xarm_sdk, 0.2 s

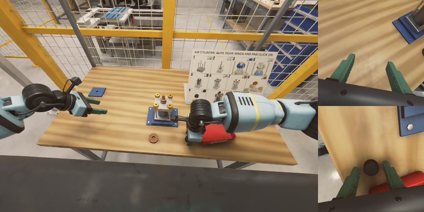R 372 -124 22, 0 0 -100, 100 -2 0, 48. L 456 294 124, 45 -45 -77, -71 -71 0, 64. Base. Camera 134 4 558, 62 3 -78, 6 -100 0
right.set_servo_cartesian([371.6, -124.2, 21.9, -179.9, 0.0, 88.8])
right.set_gripper_position(369)
left.set_servo_cartesian([455.5, 294.4, 124.5, 179.8, -39.8, -44.9])
left.set_gripper_position(497)
base.move(0.0, 0.0, 0.0)

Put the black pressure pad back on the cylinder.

right.set_servo_cartesian([371.4, -124.3, 14.7, -180.0, 0.0, 88.8])
left.set_servo_cartesian([455.7, 294.5, 125.0, 179.8, -39.8, -45.0])
